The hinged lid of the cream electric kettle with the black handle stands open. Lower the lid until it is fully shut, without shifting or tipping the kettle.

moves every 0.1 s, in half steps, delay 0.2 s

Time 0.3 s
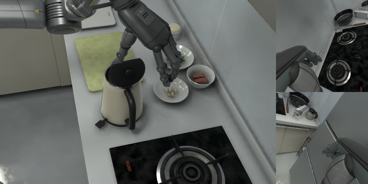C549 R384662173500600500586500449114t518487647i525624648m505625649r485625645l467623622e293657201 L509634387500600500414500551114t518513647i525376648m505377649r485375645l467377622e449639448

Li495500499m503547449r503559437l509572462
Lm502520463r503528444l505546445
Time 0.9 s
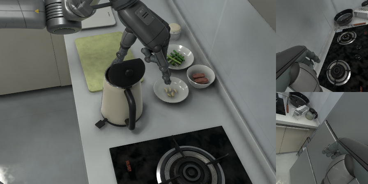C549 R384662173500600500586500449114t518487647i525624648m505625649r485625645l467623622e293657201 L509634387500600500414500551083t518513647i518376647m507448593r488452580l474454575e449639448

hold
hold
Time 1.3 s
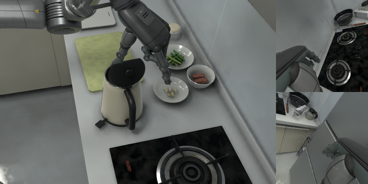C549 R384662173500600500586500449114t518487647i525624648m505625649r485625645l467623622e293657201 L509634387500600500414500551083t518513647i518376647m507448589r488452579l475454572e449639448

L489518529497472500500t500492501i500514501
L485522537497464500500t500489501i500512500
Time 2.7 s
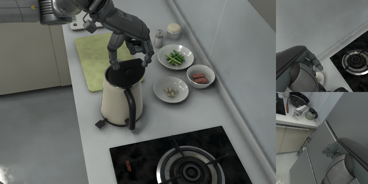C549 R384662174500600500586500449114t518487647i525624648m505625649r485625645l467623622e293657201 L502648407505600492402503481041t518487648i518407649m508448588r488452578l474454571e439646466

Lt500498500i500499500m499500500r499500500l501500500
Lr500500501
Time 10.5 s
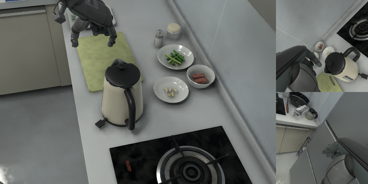C549 R384662173500600500586500449114t518487647i525624648m505625649r485625645l467623622e293657201 L474651431485598513403488480062t518499648i518391649m507448588r488451578l474453570e422623493

Li500493499
hold
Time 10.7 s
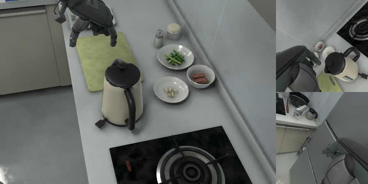C549 R384662174500600500586500449114t518487647i525624648m505625649r485625645l467623622e293657201 L474651431485598513403488480076t518508648i517381649m507448588r488452578l475453571e422623493

hold
hold
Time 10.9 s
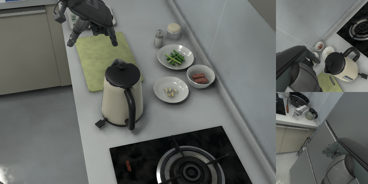C549 R384662174500600500586500449114t518487647i525624648m505625649r485625645l467623622e293657201 L474651431485598513403488480081t518512647i517378648m507448588r488452579l475453571e422623493

hold
hold
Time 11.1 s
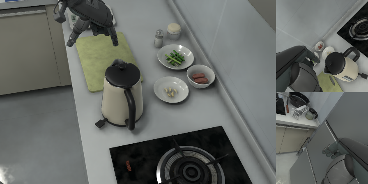C549 R384662174500600500586500449114t518487647i525624648m505625649r485625645l467623622e293657201 L474651431485598513403488480083t518512647i517376648m507448588r488452579l475453571e422623493

hold
hold
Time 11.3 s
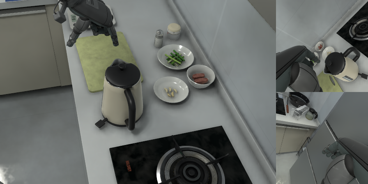C549 R384662174500600500586500449114t518487647i525624648m505625649r485625645l467623622e293657201 L474651431485598513403488480083t518512647i517376648m507448588r488452579l475453571e422623493

hold
hold
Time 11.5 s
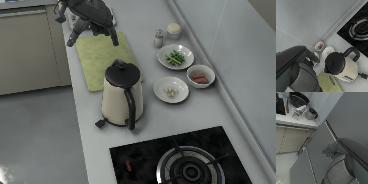C549 R384662174500600500586500449114t518487647i525624648m505625649r485625645l467623622e293657201 L474651431485598513403488480083t518512647i517376648m507448588r488452579l475453571e422623493

hold
hold
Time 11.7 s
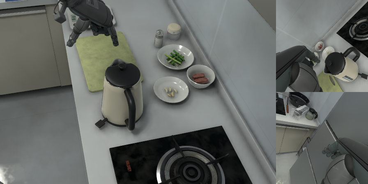C549 R384662174500600500586500449114t518487647i525624648m505625649r485625645l467623622e293657201 L474651431485598513403488480083t518512647i517376648m507448588r488452579l475453571e422623493

hold
hold
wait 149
done
